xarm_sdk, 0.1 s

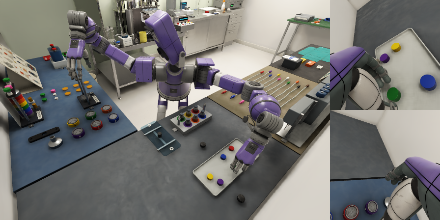R 402 -418 307, 0 0 -100, 100 0 0, 96, tips 15 -12 123, 21 106 124, 4 106 125, -13 107 122. L 670 289 38, 0 0 -100, -75 66 1, 36, tips 16 -18 124, 23 -70 125, 6 -70 125, -10 -40 65. Base. Camera 1085 0 672, -77 -5 -64, -7 100 1
right.set_servo_cartesian([402.1, -417.8, 307.0, 180.0, 0.0, 90.0])
right.set_gripper_position(850)
right.move_thumb(14.9, -12.0, 123.1)
right.move_index(21.1, 105.6, 124.2)
right.move_middle(3.9, 106.3, 125.3)
right.move_ring(-12.5, 106.7, 121.6)
left.set_servo_cartesian([669.8, 289.2, 37.6, 179.6, 0.0, -131.5])
left.set_gripper_position(323)
left.move_thumb(15.5, -18.3, 124.3)
left.move_index(23.4, -69.8, 125.3)
left.move_middle(6.0, -69.7, 125.2)
left.move_ring(-9.9, -40.1, 65.5)
base.move(0.0, 0.0, 0.0)

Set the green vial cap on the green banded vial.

right.set_servo_cartesian([402.2, -417.9, 307.0, 180.0, 0.0, 90.0])
left.set_servo_cartesian([668.7, 286.6, 21.6, 179.7, 0.0, -131.4])
left.set_gripper_position(271)
left.move_thumb(15.1, -23.0, 124.5)
left.move_index(23.4, -67.8, 125.3)
left.move_middle(6.0, -68.6, 125.2)
left.move_ring(-9.9, -41.1, 65.5)
base.move(-0.1, 0.1, 0.0)
